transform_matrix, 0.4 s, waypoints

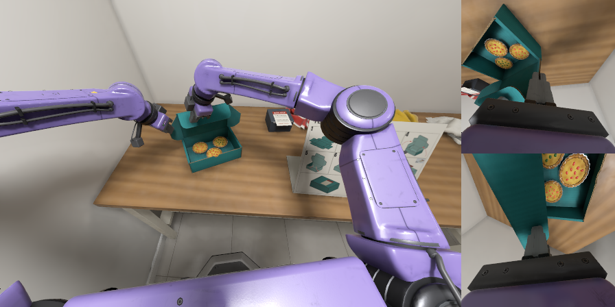R 604 78 213, 30 38 -87, -87 -26 -42, 0. L 586 174 187, 46 -17 -87, 51 85 10, 2. Base. Camera 125 -8 583, 62 -7 -78, -11 -99 0
right matrix: 0.387 -0.871 0.303 0.604 -0.887 -0.261 0.381 0.078 -0.253 -0.416 -0.873 0.213; gripper: 0.000
left matrix: -0.726 0.513 0.458 0.586 0.493 0.853 -0.173 0.174 -0.479 0.101 -0.872 0.187; gripper: 0.002
base: 0.000 0.000 0.000

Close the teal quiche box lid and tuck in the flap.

right matrix: 0.386 -0.873 0.297 0.596 -0.888 -0.264 0.377 0.074 -0.250 -0.410 -0.877 0.242
left matrix: -0.731 0.510 0.453 0.586 0.489 0.855 -0.174 0.173 -0.476 0.094 -0.874 0.189; gripper: 0.000
base: 0.000 0.000 0.001
